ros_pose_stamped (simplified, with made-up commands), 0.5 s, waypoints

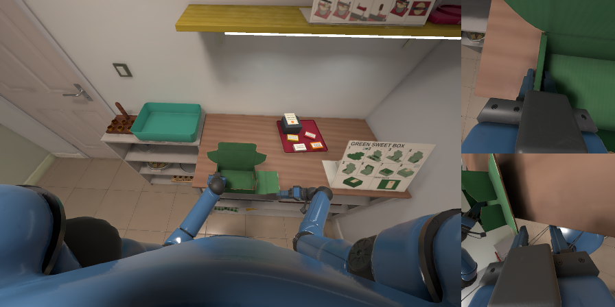R 408 -272 857, 17 73 -67, 1 -68 -74, 45. L 488 109 887, 60 12 -79, -1 -99 -16, 20. Base. Camera 97 4 1735, 55 3 -83, 5 -100 0
right_pose: {position: {x: 0.4080, y: -0.2717, z: 0.8566}, orientation: {x: -0.912, y: 0.030, z: -0.080, w: 0.401}}
right_gripper: {position: 0.0454}
left_pose: {position: {x: 0.4879, y: 0.1092, z: 0.8865}, orientation: {x: -0.946, y: 0.031, z: -0.315, w: 0.074}}
left_gripper: {position: 0.0203}
base: {forward: 0.0000, left: 0.0000, turn_left: 0.000}

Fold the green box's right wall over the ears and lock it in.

right_pose: {position: {x: 0.4282, y: -0.2470, z: 0.9214}, orientation: {x: -0.927, y: 0.025, z: -0.071, w: 0.367}}
right_gripper: {position: 0.0455}
left_pose: {position: {x: 0.4896, y: 0.1102, z: 0.8794}, orientation: {x: -0.942, y: 0.029, z: -0.325, w: 0.081}}
left_gripper: {position: 0.0194}
